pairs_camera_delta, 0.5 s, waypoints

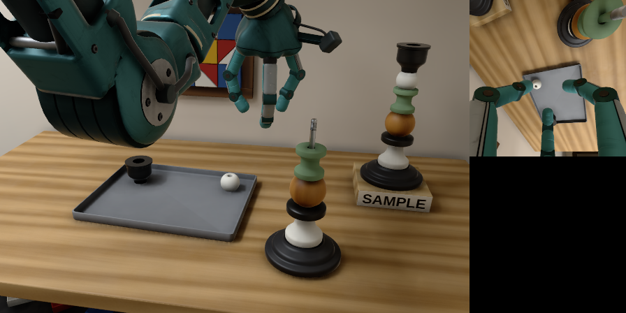R 45 -75 654, -2 84 54, -85 28 -45, 51, tips 0 -34 152, 29 17 152, -29 17 152. Base. Camera 1249, 1 -91 -40

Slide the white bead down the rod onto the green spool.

position x=-54 y=+74 z=+126 rotation rx=+9.0 ry=-0.4 rz=+0.1 grip=-1 thumb thumb_x=+0 thumb_y=+0 thumb_z=+0 index index_x=+0 index_y=+0 index_z=+0 middle middle_x=+0 middle_y=+0 middle_z=+0
